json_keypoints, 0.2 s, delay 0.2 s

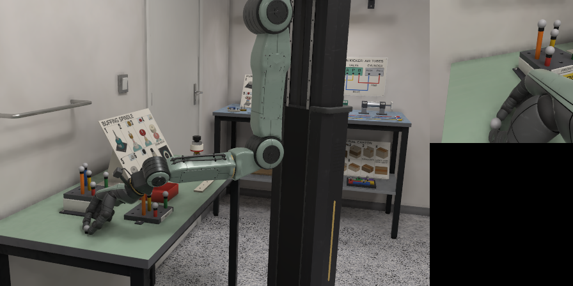R 564 -194 17, 60 4 -80, 6 -100 -1, 6, tips 21 39 147, 21 76 149, 8 52 84, -13 49 75. Base. Camera 939 983 523, -56 -80 -21, -82 57 2
{"arm": {"points": [491.6, -199.1, 112.7, 562.9, -181.2, 16.9, 564.4, -207.6, 16.7], "thumb": [20.7, 38.8, 147.0], "index": [21.2, 76.4, 148.6], "middle": [8.4, 52.3, 83.9], "ring": [-13.4, 48.9, 75.0]}, "base": [0.0, 0.0, 0.000]}

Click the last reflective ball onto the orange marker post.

{"arm": {"points": [491.6, -199.1, 120.6, 562.9, -180.9, 24.8, 564.4, -207.9, 24.7], "thumb": [19.6, 37.1, 147.5], "index": [20.7, 77.2, 149.1], "middle": [8.4, 52.4, 82.0], "ring": [-13.4, 48.9, 73.4]}, "base": [0.4, 0.0, 0.000]}
